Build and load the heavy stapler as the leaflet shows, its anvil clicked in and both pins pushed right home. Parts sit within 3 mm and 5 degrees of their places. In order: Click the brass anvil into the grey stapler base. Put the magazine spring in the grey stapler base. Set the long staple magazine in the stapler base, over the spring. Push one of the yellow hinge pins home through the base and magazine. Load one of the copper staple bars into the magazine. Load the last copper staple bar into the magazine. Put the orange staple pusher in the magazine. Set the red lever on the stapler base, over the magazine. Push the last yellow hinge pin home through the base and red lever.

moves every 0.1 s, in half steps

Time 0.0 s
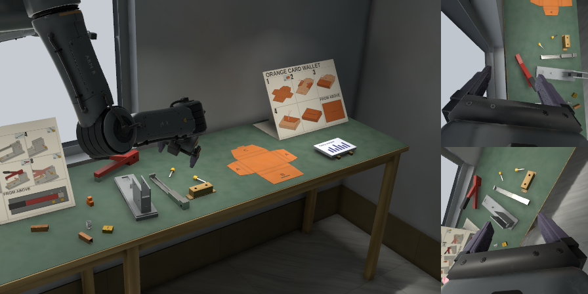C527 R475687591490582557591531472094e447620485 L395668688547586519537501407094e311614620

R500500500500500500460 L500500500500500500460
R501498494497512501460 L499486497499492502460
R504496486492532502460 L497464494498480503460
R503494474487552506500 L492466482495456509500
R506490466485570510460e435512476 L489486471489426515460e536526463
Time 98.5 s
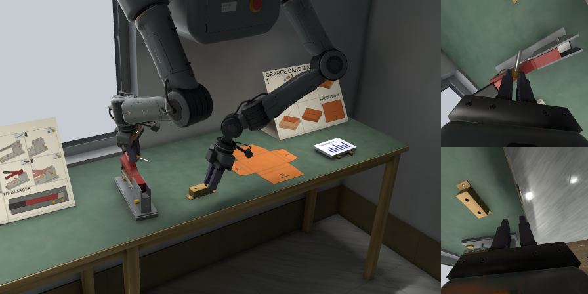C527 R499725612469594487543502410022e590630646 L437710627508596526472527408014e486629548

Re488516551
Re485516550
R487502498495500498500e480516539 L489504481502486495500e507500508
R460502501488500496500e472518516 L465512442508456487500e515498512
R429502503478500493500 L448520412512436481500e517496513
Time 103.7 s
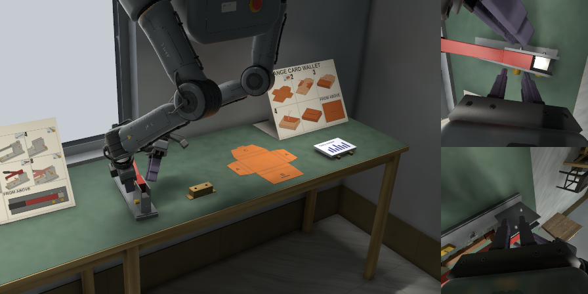C527 R451723617485581444537452420022e535644646 L434724607502590544540540417032e491624545

R530436545517506505500 L463434460492496507500
R532418550526510508500 L458416453487494511500
R532418548526510508500 L460418457487494511500
R527428541523510507500 L466428463487496511500
R518446534519508506500 L472444474491496510500
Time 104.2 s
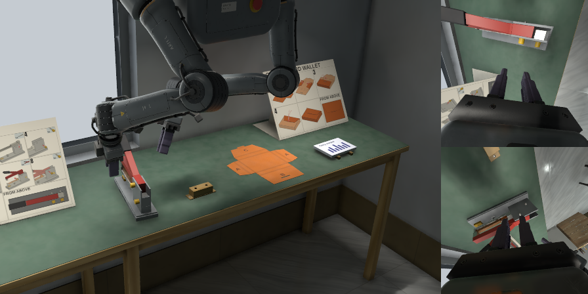C527 R459703629475590464532473409022e555643643 L423703596491594534540534415032e494616538

R514462523514504504500 L483462482494498506500
R508482512507502502500 L490482491
hold
R498500501
hold
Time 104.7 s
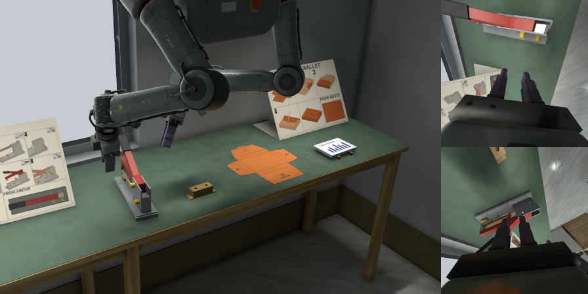C527 R461699631474591469531477408022e560643645 L422700594489594532540534415032e495614536

L500500500
hold
hold
hold
hold
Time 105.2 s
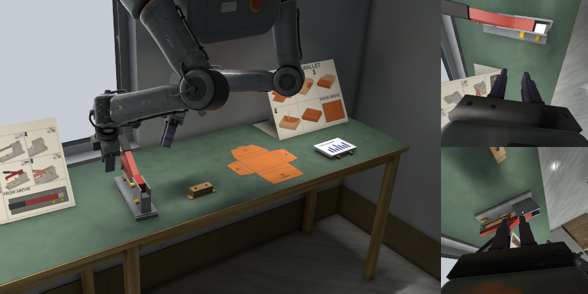C527 R461699631474591469531477408022e560643645 L422699594489594532540534415032e495614536

done
